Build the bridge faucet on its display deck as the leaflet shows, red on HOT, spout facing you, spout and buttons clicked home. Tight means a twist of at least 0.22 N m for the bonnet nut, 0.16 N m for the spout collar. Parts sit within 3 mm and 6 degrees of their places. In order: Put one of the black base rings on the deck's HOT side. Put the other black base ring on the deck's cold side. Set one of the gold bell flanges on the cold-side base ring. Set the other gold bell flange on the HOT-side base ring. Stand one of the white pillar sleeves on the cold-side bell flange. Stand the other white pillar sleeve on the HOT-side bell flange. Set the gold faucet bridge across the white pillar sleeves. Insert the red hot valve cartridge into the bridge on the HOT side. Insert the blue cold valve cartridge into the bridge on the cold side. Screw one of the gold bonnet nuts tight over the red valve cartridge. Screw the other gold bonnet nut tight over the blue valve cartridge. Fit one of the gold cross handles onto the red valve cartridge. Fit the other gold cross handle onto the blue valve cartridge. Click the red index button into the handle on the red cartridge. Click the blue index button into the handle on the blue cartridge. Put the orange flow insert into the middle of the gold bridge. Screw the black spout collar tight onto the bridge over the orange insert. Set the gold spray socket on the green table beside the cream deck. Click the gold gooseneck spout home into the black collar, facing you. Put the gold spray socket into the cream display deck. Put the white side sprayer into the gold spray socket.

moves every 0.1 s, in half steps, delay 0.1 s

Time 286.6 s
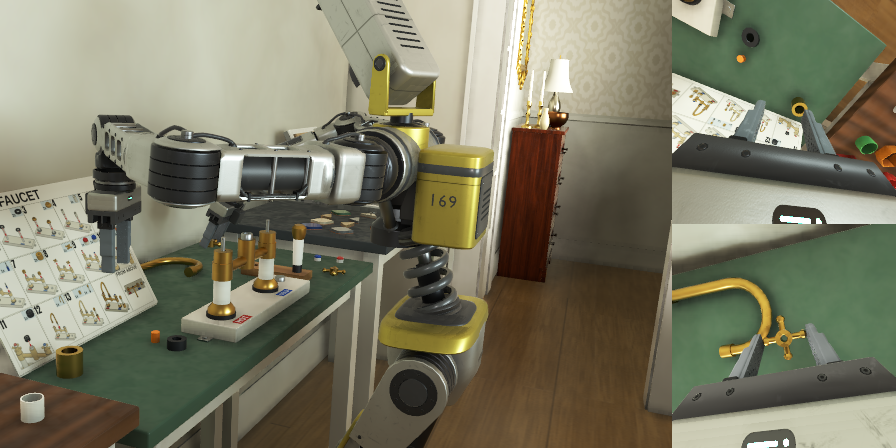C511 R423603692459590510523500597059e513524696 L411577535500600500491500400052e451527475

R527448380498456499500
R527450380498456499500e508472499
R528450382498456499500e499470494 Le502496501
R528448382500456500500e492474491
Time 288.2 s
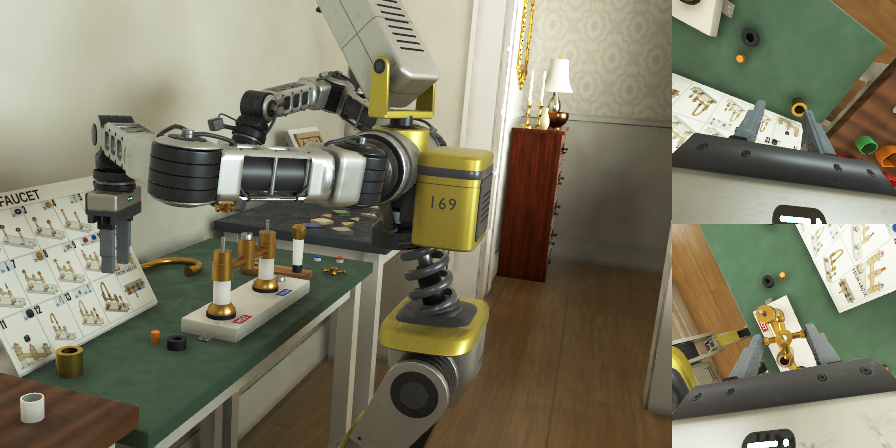C511 R448560591481591463411500546059e492503673 L411577535500600500491500400052e451526475

R511526460499480502500
R503526490499492502500
R502516501
hold
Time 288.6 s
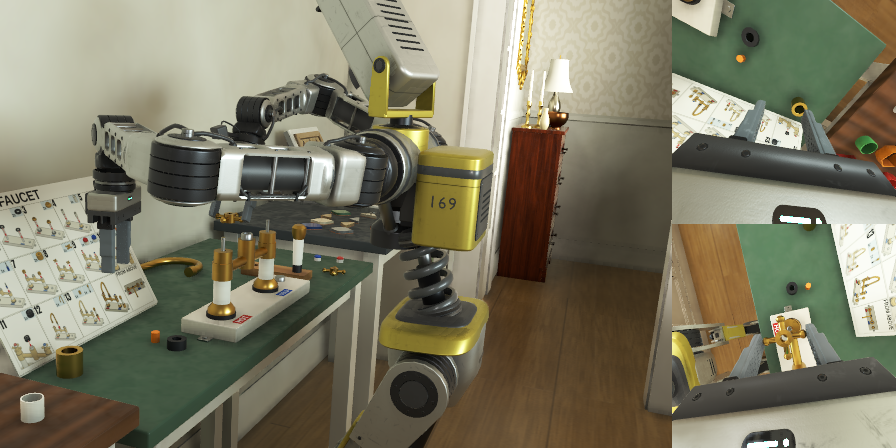C511 R451565583486591460406500533059e488506670 L411577535500600500491500400052e451526475

hold
hold
R494514495
R488526490
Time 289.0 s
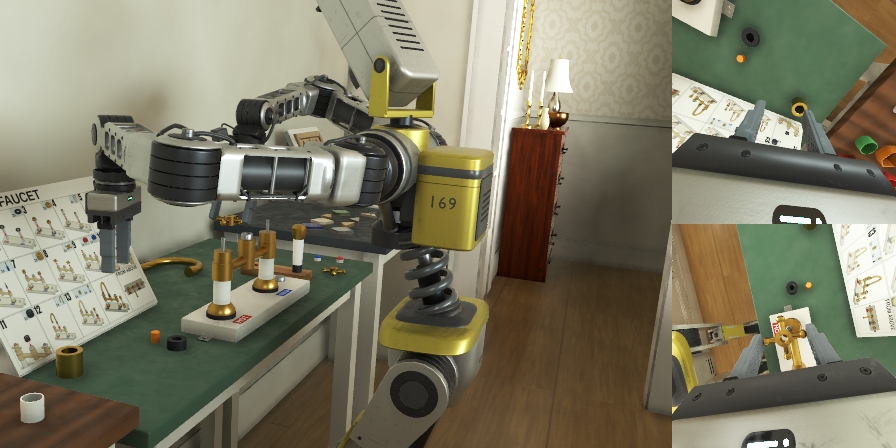C511 R450566583486590460406500534059e488507670 L411577535500600500491500400052e451526475

R488530490
R492528494
R497532497
R497534500
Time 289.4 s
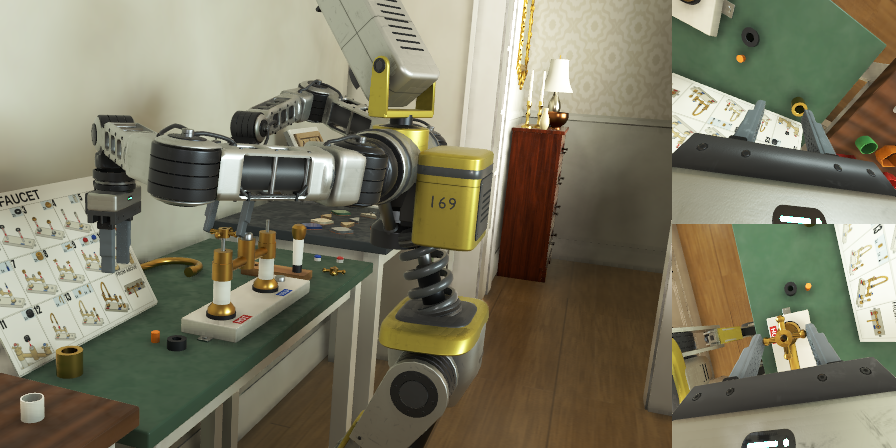C511 R448573581486590460406500534059e485510668 L411577534500600500491500400052e451526475

R500530500
R500522500
hold
R500502500
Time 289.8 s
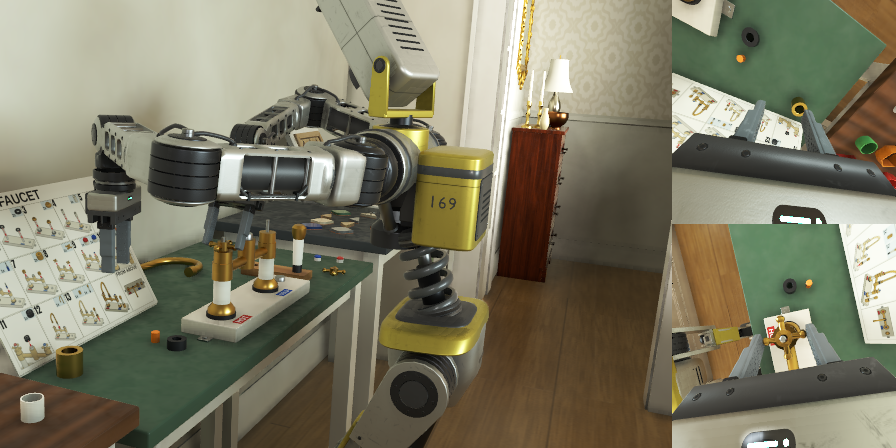C511 R448578581486590460406500534059e484512668 L411577535500600500491500400052e451526475

hold
hold
R500500500500500500517
hold
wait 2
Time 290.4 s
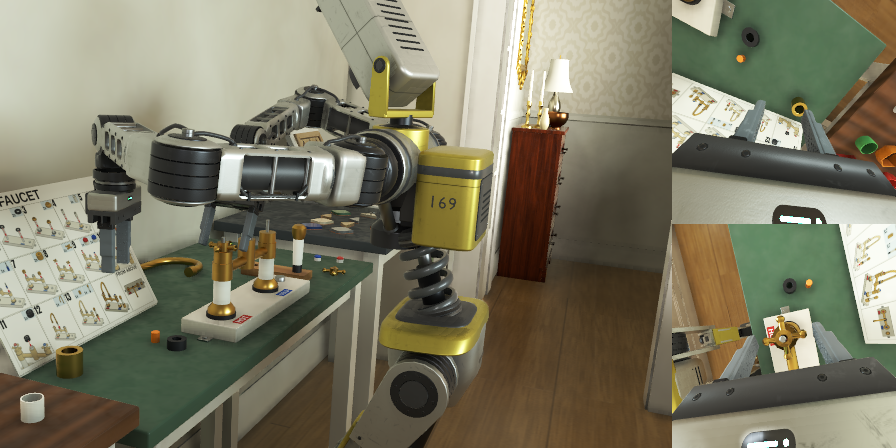C511 R448578581486591460406500534076e484512668 L411577535500600500491500400052e451526475

R502492504
R505480509501498498500
R510458523503494500500
R516432541504490498500e533468529
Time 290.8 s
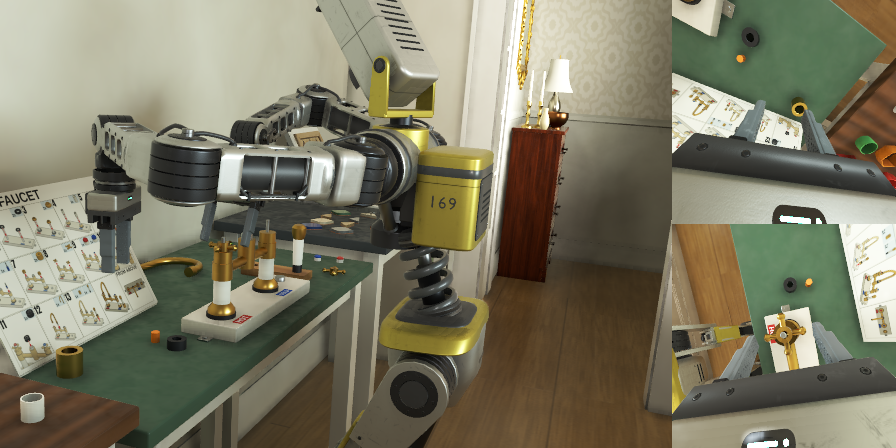C511 R449573584487591461405500532076e486510670 L411577534500600500491500400052e451526475

R527426563507486498500
R539440585508480499500
R549466601510478500500
R553492609510476500500
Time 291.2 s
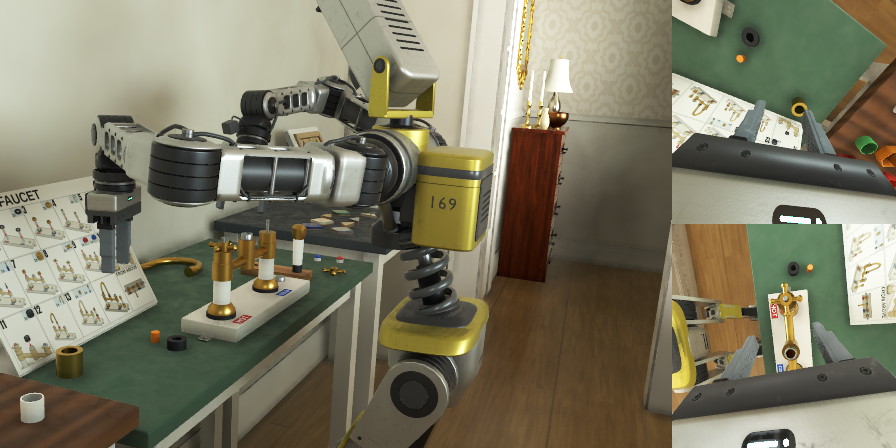C511 R457560601492593464402499519076e499507682 L411577535500600500491500400052e451526475

R555512611510476500500e583520566
R556522612510476500500
R556522612510476500500
R556522612511476499500
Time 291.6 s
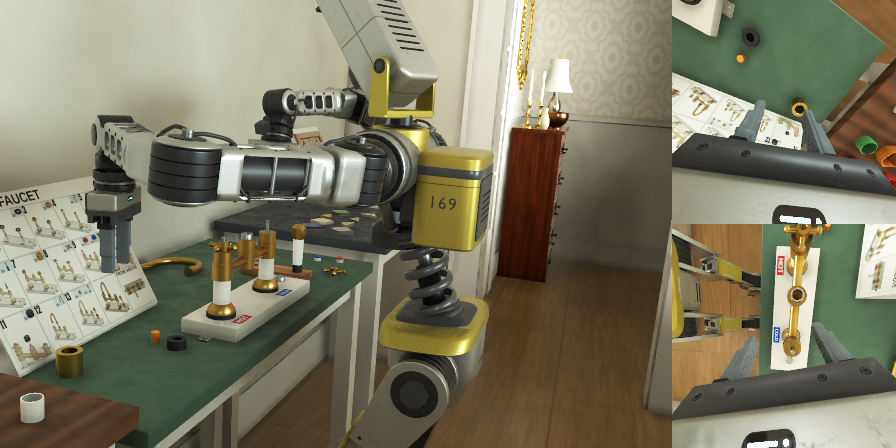C511 R469563625497595470400497501076e518513696 L411577535500600500491500400052e451526475

R556522612513476500500
R556524612513476500500e600532529
R556524612512478502500e603530519
R555522614510478500500
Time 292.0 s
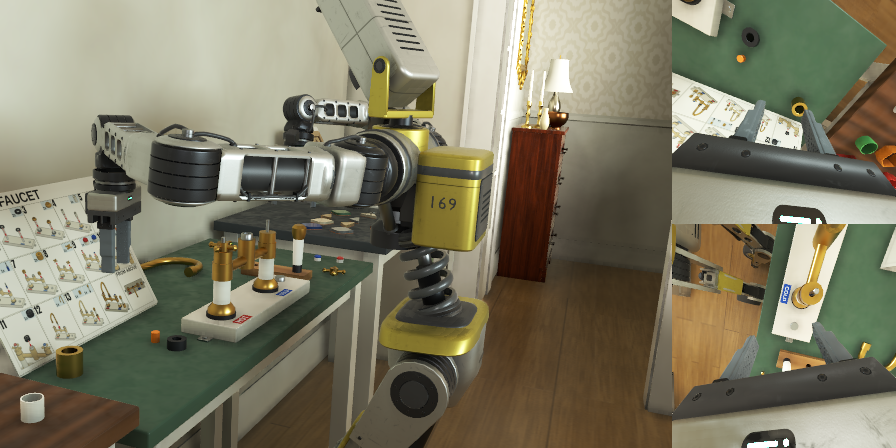C511 R481568648500597477401496484076e540520702 L411577535500600500491500400052e451526475

R555522614511476499500
R555524614513476500500
R553524612513476500500
R555524614513476500500
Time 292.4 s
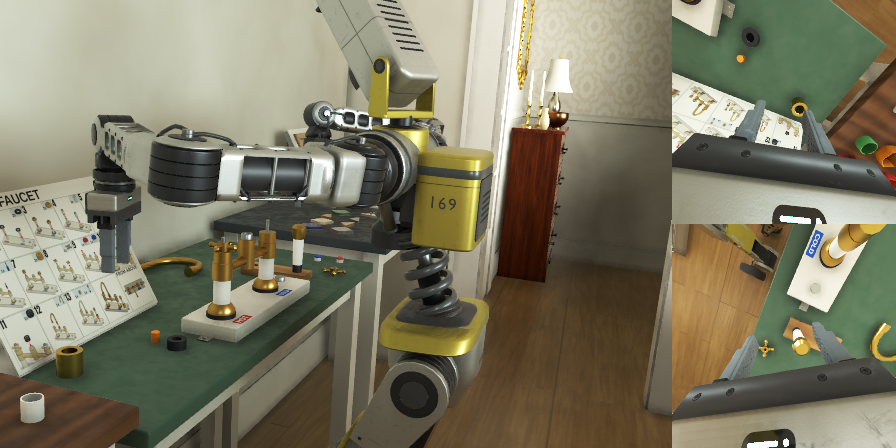C511 R493572672503599485406497467076e560528701 L411577535500600500491500400052e451526475

R552538608512476502500
R546562596512474502500
R535586574512474502500
R520606545510476503500
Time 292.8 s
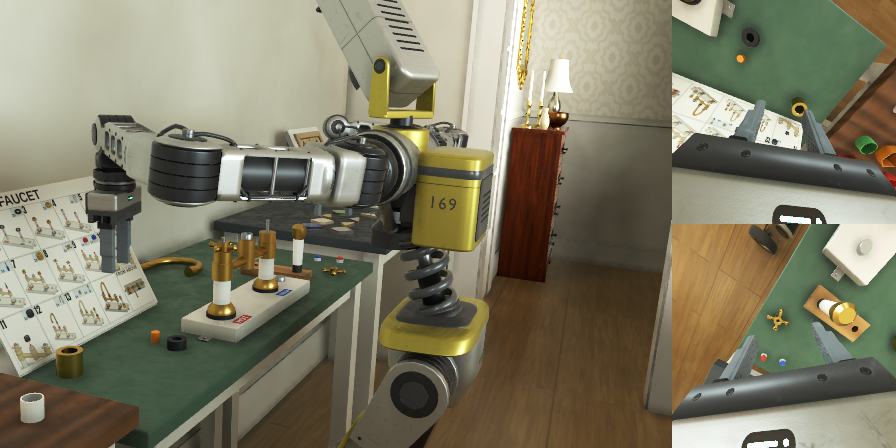C511 R503585692503600493414499449076e573532697 L411577535500600500491500400052e451526475

R508616522509480505500
R502614510509482505500
R500592503507486503500
R500562500505490504500
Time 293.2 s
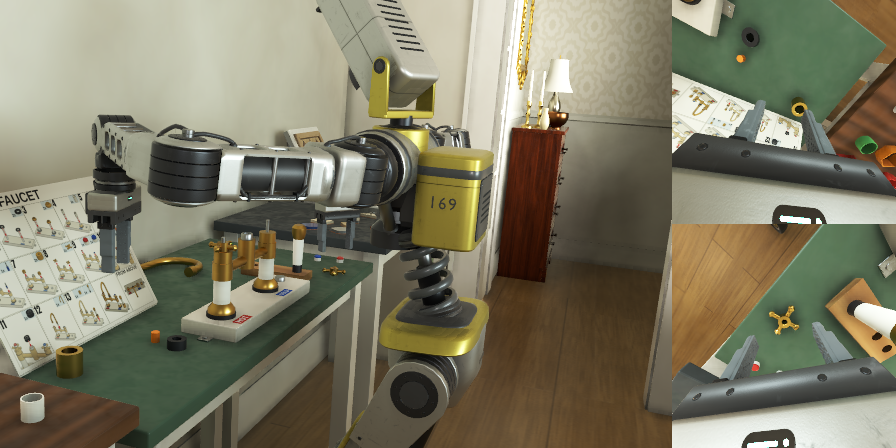C511 R504608695501600499421500438076e573532698 L411577535500600500491500400052e451526475

R500534500
hold
R500502500500500500500
hold
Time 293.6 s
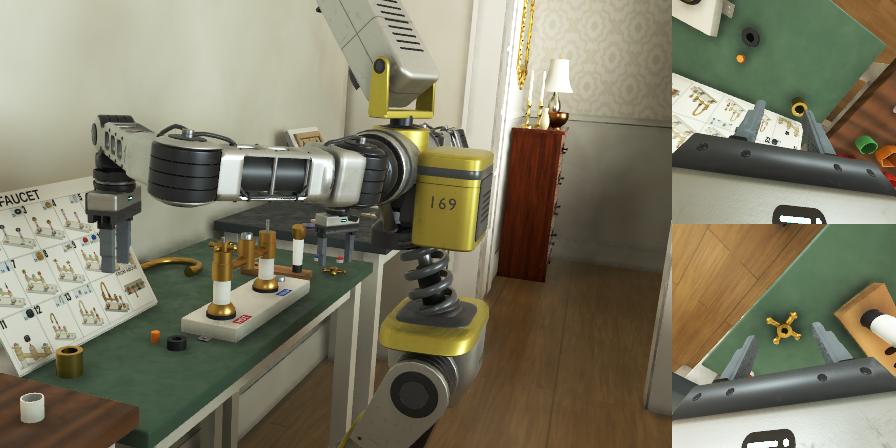C511 R504612695500600500423500436076e572533698 L411577535500600500491500400052e451526475

hold
R500514500500500500477
R499528502
R499532502
R500526500
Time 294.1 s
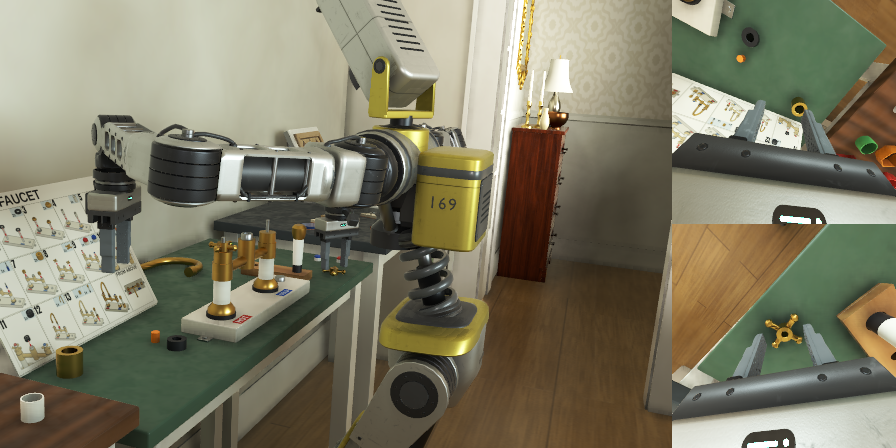C511 R504617695500600500423500436053e570533699 L411577535500600500491500400052e451526475

R501516498
hold
hold
hold
R500500500500500500460
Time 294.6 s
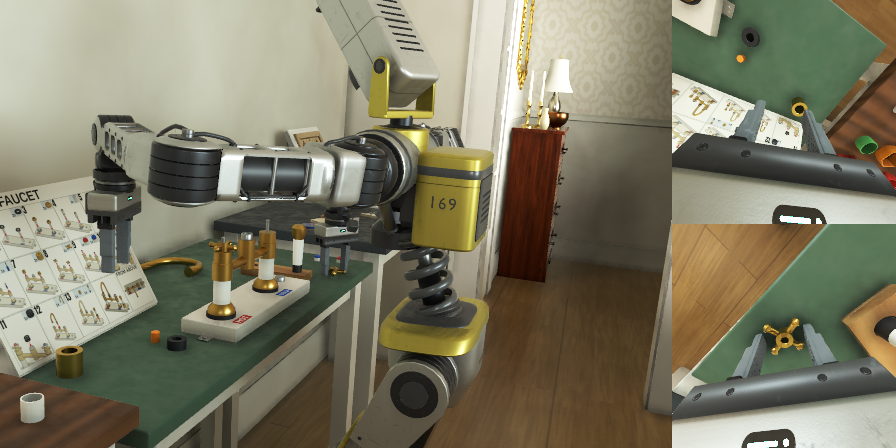C511 R504619695500600500423500436053e569533699 L411577535500600500491500400052e451526475

R500500500500500500460
R500500500500500500460
R500500500500500500490
R500490500500500500490
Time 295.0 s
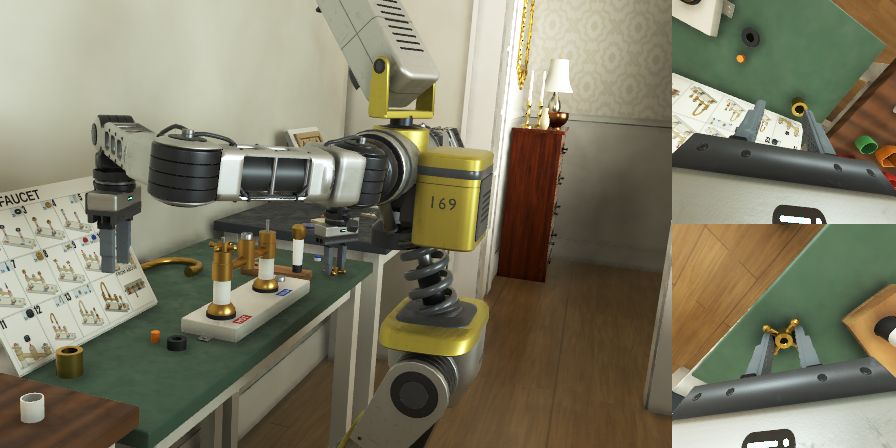C511 R504619695500600500423500436030e569533699 L411577535500600500491500400052e451526475

R500476500500502500490
R498448499
R498416499500504500500
R498394499500506500500
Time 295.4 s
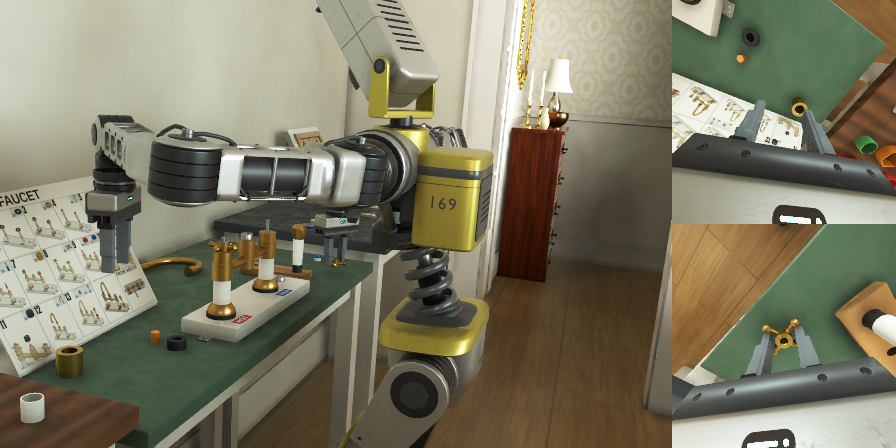C511 R504608695500600500422500438030e573532698 L411577535500600500491500400052e451526475

R498382496500506500500
R489384481501508498500
R477394458500508497500
R460414435498508499500
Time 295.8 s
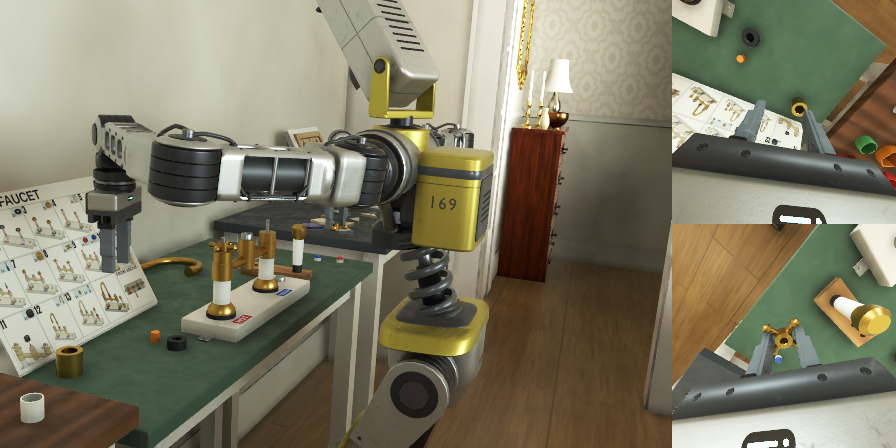C511 R501583691500600500418500442030e573531698 L411577535500600500491500400052e451526475

R449442413498508499500
R442464400500510500500
R440474396500510500500e392470516
R439476394499508502500
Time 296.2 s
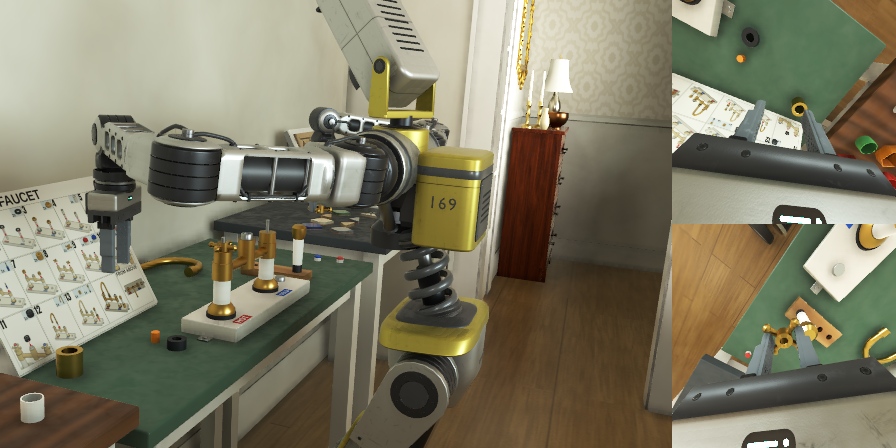C511 R489574670501600501415501448030e553527702 L411577535500600500491500400052e451526475

R439478394499508502500
R440480393497508500500
R439480394498508499500e372464471
R439480397500508500500e379460459
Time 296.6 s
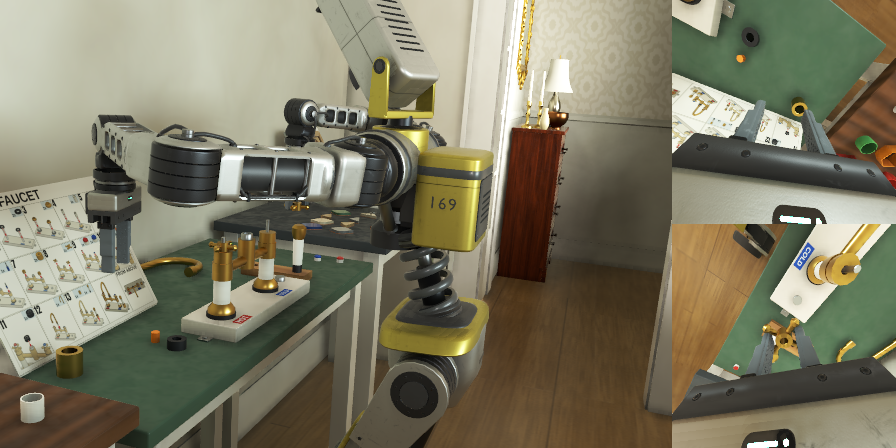C511 R476569647501600500412501453030e525519699 L411577535500600500491500400052e451526475

R444480401499508502500
R454484420499506502500
R469492446499504502500
R483500473
